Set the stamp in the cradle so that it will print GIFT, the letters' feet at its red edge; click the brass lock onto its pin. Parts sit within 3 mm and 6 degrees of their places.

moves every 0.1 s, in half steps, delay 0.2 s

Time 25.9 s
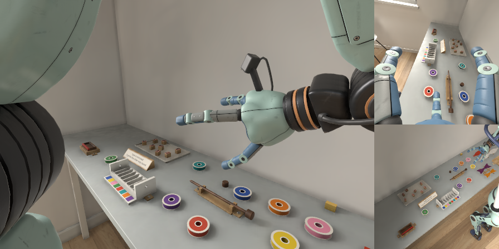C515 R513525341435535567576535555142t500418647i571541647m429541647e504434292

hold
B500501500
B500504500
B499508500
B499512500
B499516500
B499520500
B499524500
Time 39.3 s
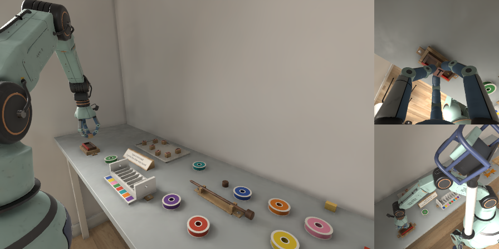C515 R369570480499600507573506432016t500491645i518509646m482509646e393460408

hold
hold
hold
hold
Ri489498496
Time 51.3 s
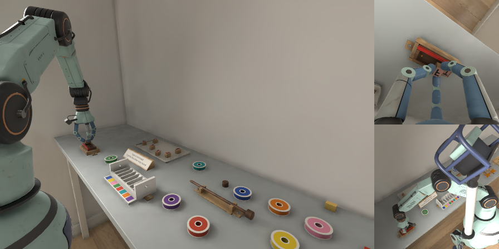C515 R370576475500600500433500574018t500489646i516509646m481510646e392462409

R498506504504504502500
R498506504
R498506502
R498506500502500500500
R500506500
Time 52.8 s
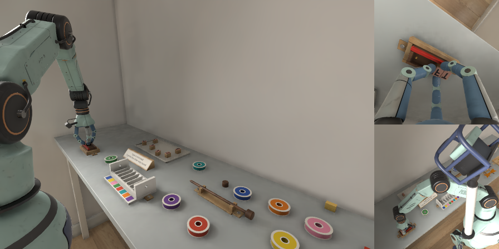C515 R369580476499600503434497575018t500489646i516509646m481510646e392464411

Rt500503498i493498497m507497497
Rt500501499i498499499m503499499
Rt500499500i501501500m499501500
Rt500497500i503502500m497502500
Rt500495500i504503500m496503500
Rt500487500i507505500m494504500
Rt500489501i508505501m494504501
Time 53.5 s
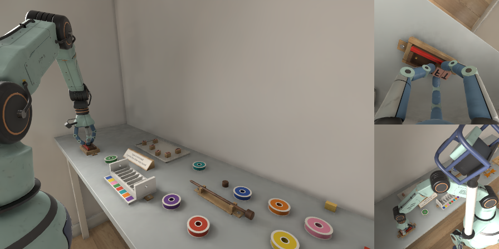C515 R368580476499600503434497575022t500487645i518509646m479511646e392464411

Ri507505501
R502498500i502502501m499501501
R504484500i497499500m504498500
R512470499m505497500
R535460492506500500500i497498500
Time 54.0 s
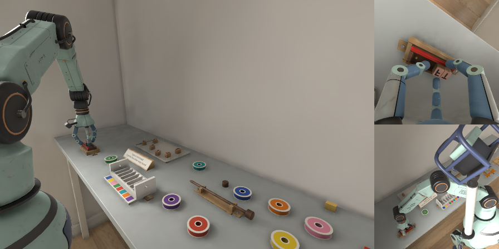C515 R369579476499600503434497575040t500476646i525515647m473515647e392464411

R559454483516496503500m503499500
R581456477530492502500
R602462472540490498500
R612472466534486494500
R618480467525484491500
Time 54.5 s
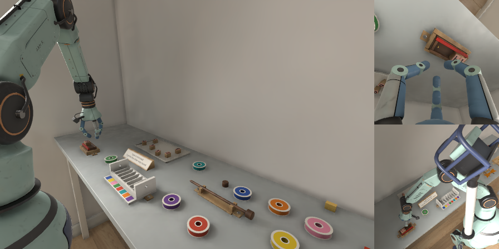C515 R384568473497598520431484571034t500476646i522513646m478513647e400451402

R620488469511486487500
R622492471501486484500
R622496471497484484500
R626502469495484484500
R626506469491484485500
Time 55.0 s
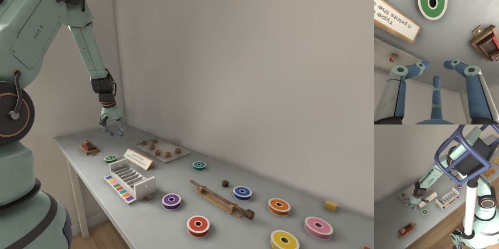C515 R417564465503594534420481557034t500476646i522513646m479513647e416440389

R624510471487484487500
R620518475476484493500
R614526476464484500500
R591534481461486508500
R567538488465490512500
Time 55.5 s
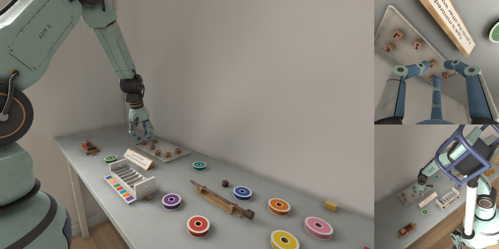C515 R451567457507597521411497545034t500476646i522513646m479513647e429442387

R540538492475494509500
R518532497
R506518498
hold
hold
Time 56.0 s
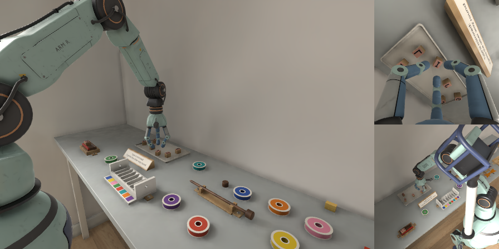C515 R464577454500600500408500539034t500476646i522513646m479513647e439455396

hold
R500500500498500500500
hold
R500500500500500500500
hold
hold
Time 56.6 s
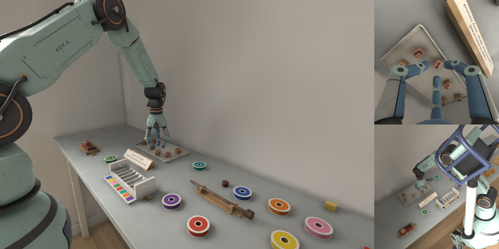C515 R464577454500600499408500539034t500476646i522513646m479513647e439455396

R500506502
R500514502
R502524500500498500500
R504530500502496500500
R502526500
R500518500
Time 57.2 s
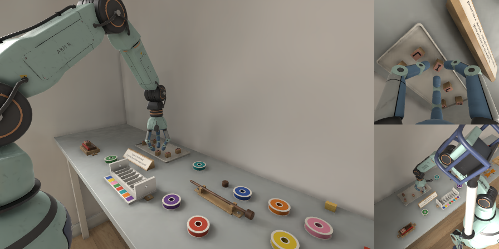C515 R464581454500600500408500538034t500476646i522513646m479513647e440457398

hold
R500502500
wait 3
Rt500504500i496498500m504497500
hold
Rt500505500i496497500m504497500
